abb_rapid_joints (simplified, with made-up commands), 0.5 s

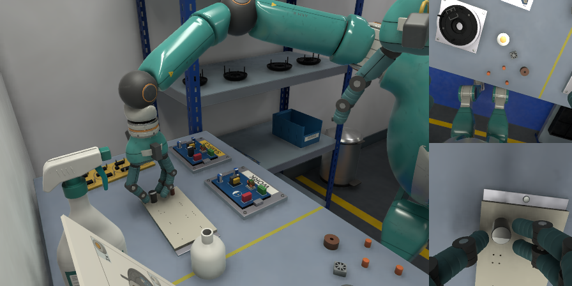R joints -50 129 53 74 -61 65 8, 513 -509 36, 0 0 -100, -100 9 0, 22, tips 0 -20 146, 12 19 147, -12 19 147. L joints 144 32 -75 82 -64 98 -5, 431 -85 282, 0 0 -100, 0 -100 0, 126, tips 0 75 145, 12 -74 147, -12 -74 147. Torso joints 356. Camera 828 -15 435, -65 -62 -44, -68 73 -3
T_ROB_R: MoveAbsJ [-49.9,128.9,52.8,73.5,-61.2,65.2,7.8], v10, fine, tool0;
T_ROB_R: g_MoveTo 22.0;
T_ROB_R: Set_thumb [0.0,-20.0,145.9];
T_ROB_R: Set_index [11.5,19.2,147.0];
T_ROB_R: Set_middle [-11.5,19.1,147.0];
T_ROB_L: MoveAbsJ [144.5,31.7,-75.0,82.0,-63.9,98.3,-5.1], v10, fine, tool0;
T_ROB_L: g_MoveTo 126.1;
T_ROB_L: Set_thumb [0.0,75.1,145.4];
T_ROB_L: Set_index [11.5,-74.0,146.6];
T_ROB_L: Set_middle [-11.5,-74.0,146.6];
Set_torso [355.7];

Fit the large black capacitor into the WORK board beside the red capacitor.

T_ROB_R: g_MoveTo 4.9;
T_ROB_R: Set_thumb [0.0,-11.9,145.5];
T_ROB_R: Set_index [11.5,12.2,146.3];
T_ROB_R: Set_middle [-11.5,9.1,146.1];
